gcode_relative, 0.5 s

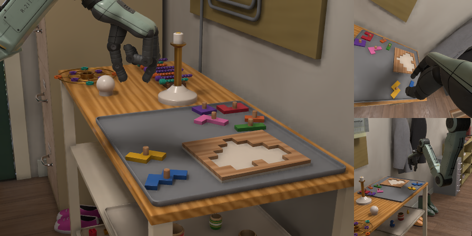R 438 -360 197, 0 0 -100, 77 -63 0, 17, tips 19 29 149, 21 79 150, 8 52 89, -13 48 80. Camera -84 -1263 478, 54 77 -34, 82 -57 1

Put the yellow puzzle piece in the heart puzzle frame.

G91 G1 X10.0 Y-11.7 Z-11.5 A0.2 B0.1 C-12.3 S5.1
M100 (thumb) 0.4 6.9 -2.0
M100 (index) 1.1 -8.9 -1.9
M100 (middle) 0.5 0.6 -2.5
M100 (ring) -0.5 0.0 -1.9
